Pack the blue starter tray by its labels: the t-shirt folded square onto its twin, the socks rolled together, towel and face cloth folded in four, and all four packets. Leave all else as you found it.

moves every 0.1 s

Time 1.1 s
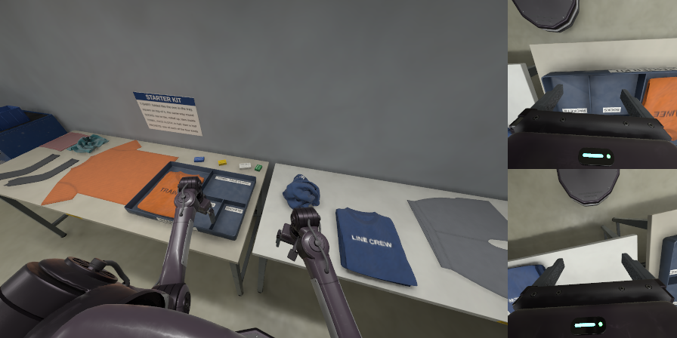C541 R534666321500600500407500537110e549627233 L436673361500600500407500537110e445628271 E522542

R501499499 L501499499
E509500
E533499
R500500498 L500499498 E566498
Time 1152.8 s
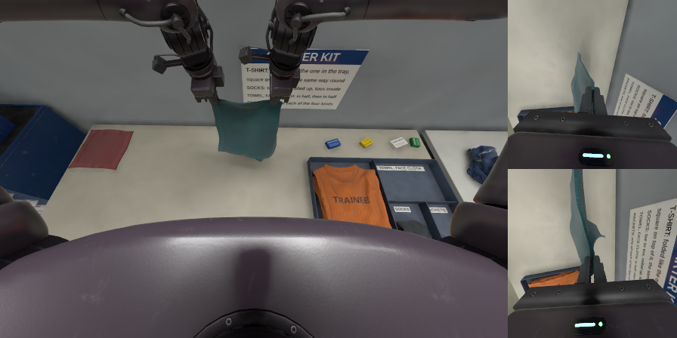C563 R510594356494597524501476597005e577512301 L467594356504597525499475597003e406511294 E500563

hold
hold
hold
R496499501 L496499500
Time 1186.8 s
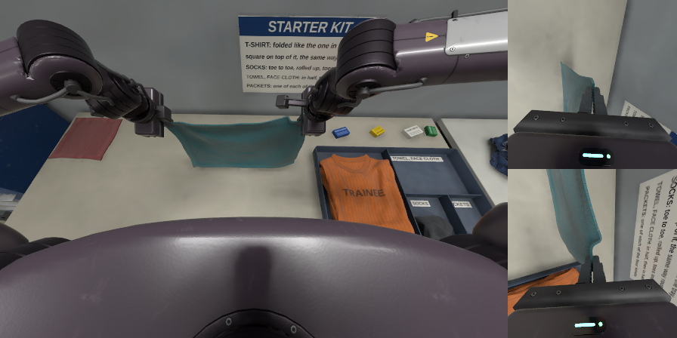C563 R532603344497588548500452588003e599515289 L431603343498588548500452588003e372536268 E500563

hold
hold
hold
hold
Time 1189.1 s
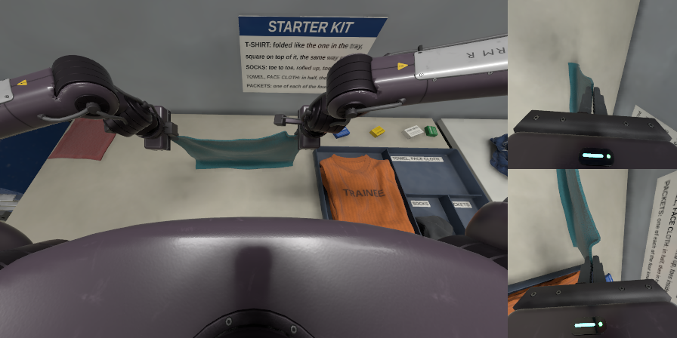C563 R532615339497590544499456590003e599520293 L431615337498590544500456590003e371540268 E500563

R501516475498500499500 L500517475498500500500
R500517477 L501517477498500500500
R500518478497500500500 L501517479498500500500
R501517478e502515505 L501517479498500500500
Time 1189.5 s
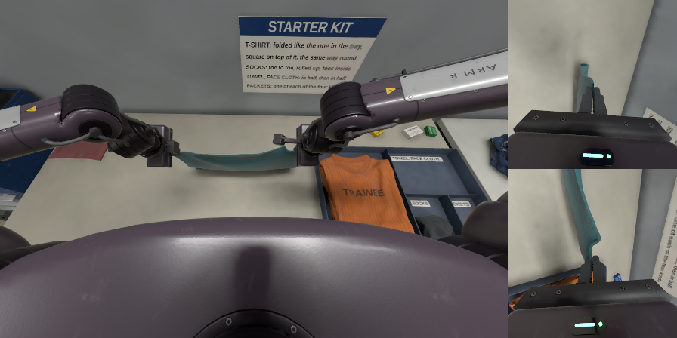C563 R532623329498591541499459591003e598522295 L431623328498591542500458591003e370543264 E500563

R501517477498500500500e504521506 L501517477498500500500
R501517478498500500500 L501516477498500500500
R501517478497500500500 L501517478497500500500
R501517478497500500500e500516505 L500517479497500500500
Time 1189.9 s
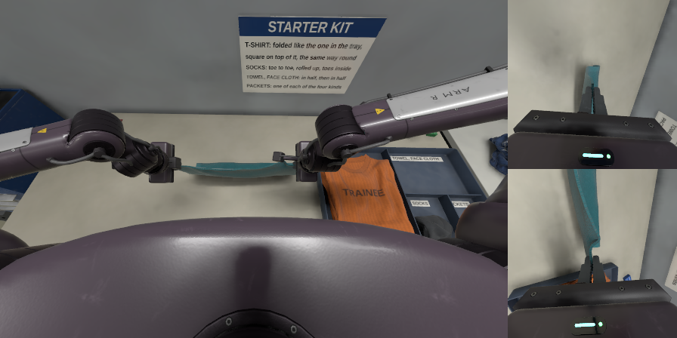C563 R532631320497592538500462592003e598529298 L431631319498592539500461592003e368546261 E500563

R501518479497499500500e502522504 L500518478497500500500
R501518479497499500500e499520505 L501518478497501500500
R501518478497500500500e495516507 L501518478497500500500
R501518478497500500500e498521506 L500517479497500500500
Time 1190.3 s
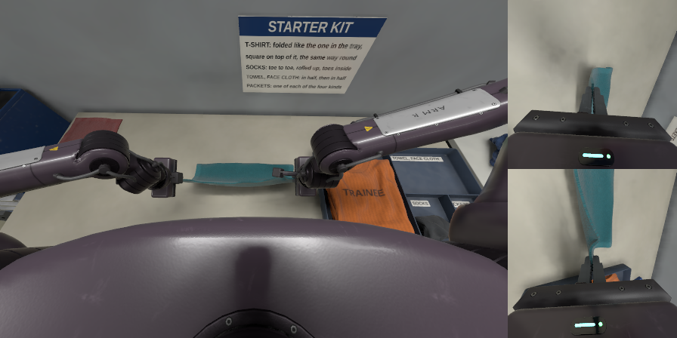C563 R532639311498594534499466594003e598537300 L431639309498594535500465594003e367549258 E500563

R500518479497500500500e502525502 L500518479497500500500
R501519480497500500500 L501519479497500500500
R501519480497500500500 L501519480497500500500
R501519480497500500500 L501519480497500500500
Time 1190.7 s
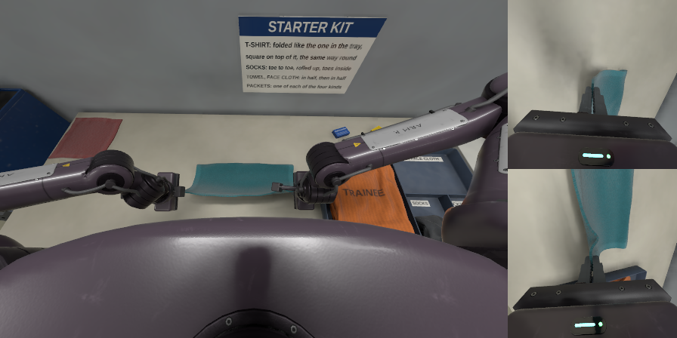C563 R532647302498595530499470595003e597546301 L431648301498595530500470595003e367551256 E500563

R501519480496500500500e500520499 L500519480496500499500
R501519480496500500500e503524496 L500519480496500499500
R501515484497500500500e502519496 L501515484497500500500
R501511488e501511497 L501510489
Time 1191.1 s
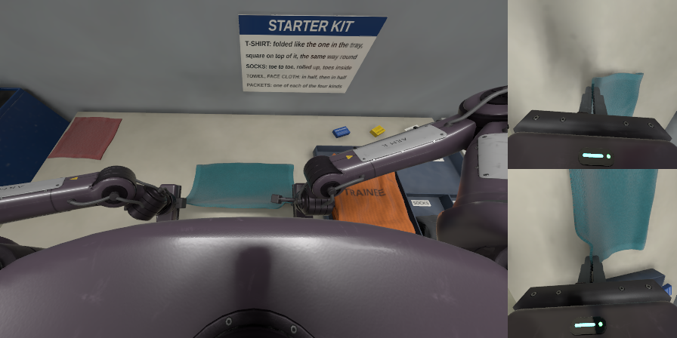C563 R533654295498597525499475597003e598554301 L432655293499597526499474597003e367553254 E500563

R501506494499500500500 L500506494499500500500e500502499
hold
R500500498
hold
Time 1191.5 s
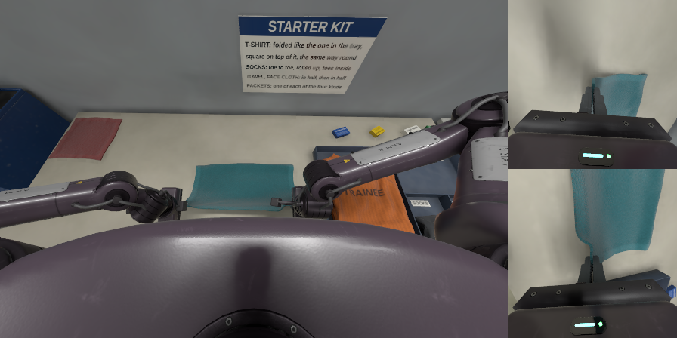C563 R533657293498597525499475597003e598556301 L431657292499597525499475597003e367554254 E500563

hold
hold
hold
L501500499
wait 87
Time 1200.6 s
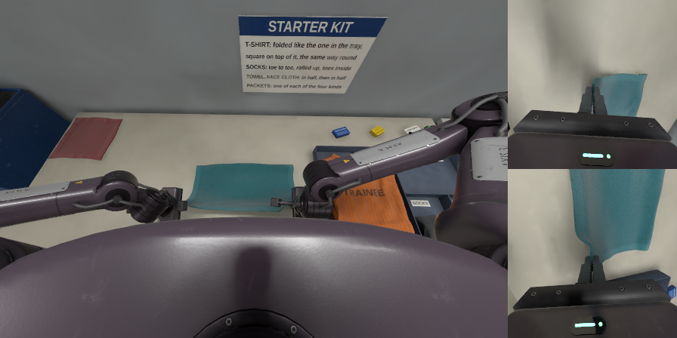C563 R533657293498597525499475597003e598556301 L432657292499597525499475597003e367554254 E500563

R500495503 L500495503
R500490508501500500500 L500490508501500500500
R501484513 L501484513
R501480517502500500500 L501480516502500501500
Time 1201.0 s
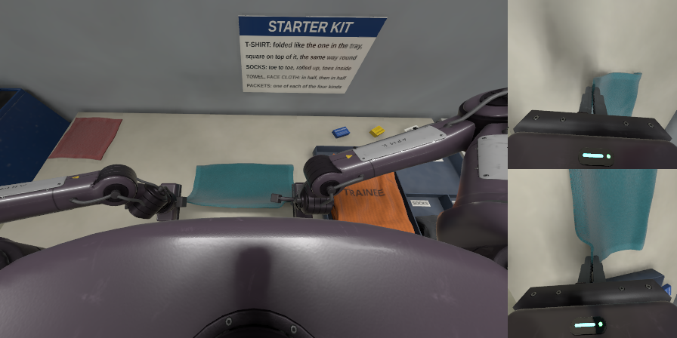C563 R533654296498597525499475597003e598553300 L431654295499597525499475597003e367553255 E500563

R501478519502500500500 L500480518502500501500
R500478519502500500500 L500480519502500500500
R501479518502500500500 L500480519502500500500
R501479518502500500500 L500480519502500500500
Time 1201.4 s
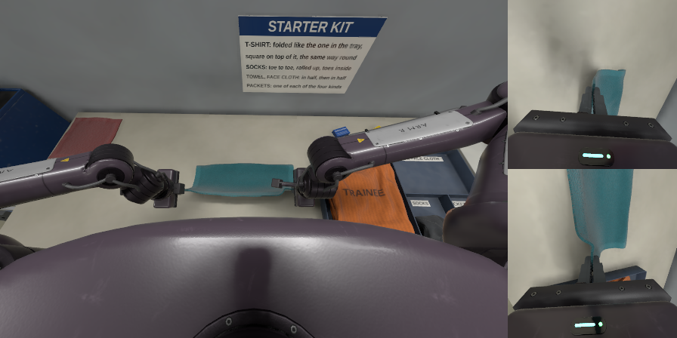C563 R532643305498596529499471596003e600547299 L431644304499596529500471596003e367551257 E500563

R500479519502500500500 L500480519502500501500
R500480520502500500500 L501480520502500501500
R501480521502500500500 L501481520502500500500
R501480520502500500500 L501482520503500500500
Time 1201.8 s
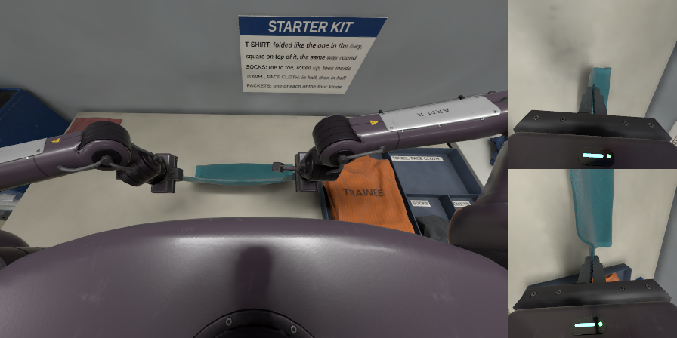C563 R532636313498595531499469595003e602541297 L431637312498595531500469595003e368549261 E500563

R500481520503500500500 L500481521
R500481521 L500481521502500500500
R501481521502500500500e500488498 L501482521502500500500e505491512
R500481521502500500500 L500483521502500500500
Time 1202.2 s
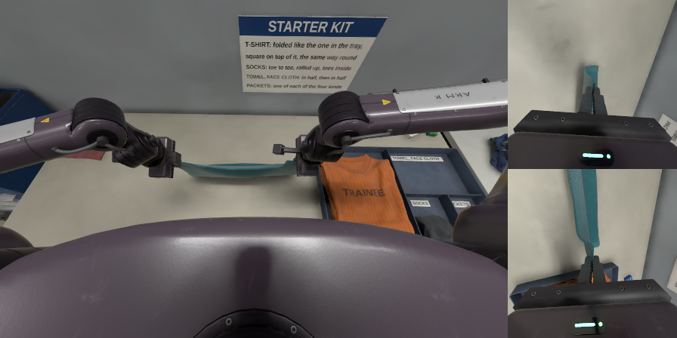C563 R532627324498594534499466594003e603537296 L431628323498594534500466594003e370547265 E500563

R500482521502500500500 L500483521503500500500
R501482522502500500500 L501483521
R500481522503500500500 L501482522502500501500
R500482521 L500482522502500501500
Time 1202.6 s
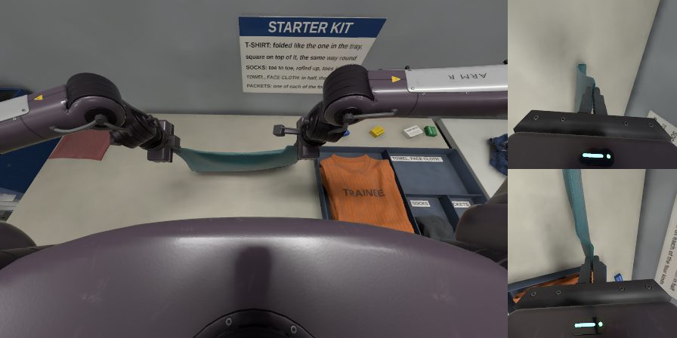C563 R532620333498593536499463593003e603533295 L431622331498593537500463593003e371544269 E500563

R501482522502500500500 L500483522502500500500
R501481523502500500500 L500482523503500500500
R500480525502500500500 L501481525
R500479527 L500480527e509489515
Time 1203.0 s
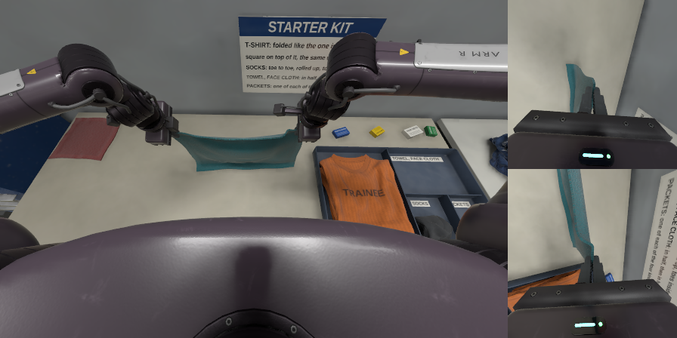C563 R532611345498592539499461592003e601531295 L431614343498592539500461592003e374542273 E500563

R501482524502500500500e494492502 L501483524502500500500
R501488516 L501488516
R500497499 L501498499
R500507483499500500500 L500506483499500500500
